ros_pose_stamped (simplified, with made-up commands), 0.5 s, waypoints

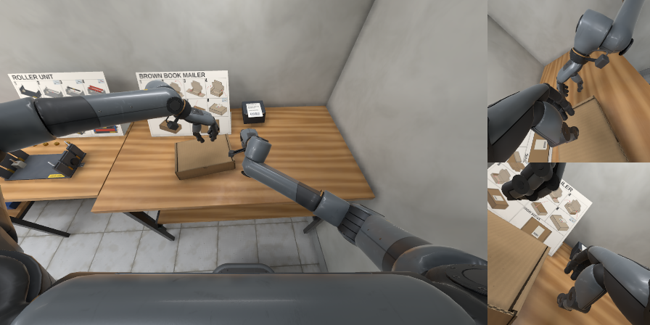R 635 -5 73, 28 8 -96, 95 9 29, 38, tips 16 20 124, 26 76 125, 6 73 125, -15 73 121. L 584 143 171, -1 5 -100, -41 91 5, 22, tips 17 -28 123, 25 -65 125, 6 -66 124, -14 -65 121. Base. Head 0 54. Camera 123 1 646, 59 0 -81, 0 -100 0
right_pose: {position: {x: 0.6347, y: -0.0054, z: 0.0726}, orientation: {x: 0.663, y: 0.734, z: 0.126, w: 0.076}}
right_gripper: {position: 0.0384}
right_thumb: {thumb_x: 0.0164, thumb_y: 0.0199, thumb_z: 0.1236}
right_index: {index_x: 0.0262, index_y: 0.0764, index_z: 0.1249}
right_middle: {middle_x: 0.0056, middle_y: 0.0733, middle_z: 0.1246}
right_ring: {ring_x: -0.0149, ring_y: 0.0733, ring_z: 0.1208}
left_pose: {position: {x: 0.5843, y: 0.1428, z: 0.1711}, orientation: {x: 0.212, y: -0.977, z: -0.026, w: 0.001}}
left_gripper: {position: 0.0216}
left_thumb: {thumb_x: 0.0170, thumb_y: -0.0277, thumb_z: 0.1235}
left_index: {index_x: 0.0252, index_y: -0.0655, index_z: 0.1246}
left_middle: {middle_x: 0.0056, middle_y: -0.0661, middle_z: 0.1243}
left_ring: {ring_x: -0.0142, ring_y: -0.0648, ring_z: 0.1213}
base: {forward: 0.0000, left: 0.0000, turn_left: 0.000}
head: {pan: -0.001, tilt: 0.944}

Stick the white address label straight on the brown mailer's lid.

right_pose: {position: {x: 0.6377, y: -0.1120, z: 0.0988}, orientation: {x: 0.689, y: 0.688, z: 0.164, w: 0.159}}
right_gripper: {position: 0.0203}
right_thumb: {thumb_x: 0.0170, thumb_y: 0.0276, thumb_z: 0.1226}
right_index: {index_x: 0.0253, index_y: 0.0672, index_z: 0.1239}
right_middle: {middle_x: 0.0056, middle_y: 0.0685, middle_z: 0.1241}
right_ring: {ring_x: -0.0151, ring_y: 0.0699, ring_z: 0.1208}
left_pose: {position: {x: 0.5842, y: 0.1423, z: 0.1713}, orientation: {x: 0.212, y: -0.977, z: -0.026, w: 0.001}}
left_gripper: {position: 0.0109}
left_thumb: {thumb_x: 0.0184, thumb_y: -0.0402, thumb_z: 0.1197}
left_index: {index_x: 0.0245, index_y: -0.0577, index_z: 0.1230}
left_middle: {middle_x: 0.0056, middle_y: -0.0617, middle_z: 0.1240}
left_ring: {ring_x: -0.0143, ring_y: -0.0631, ring_z: 0.1213}
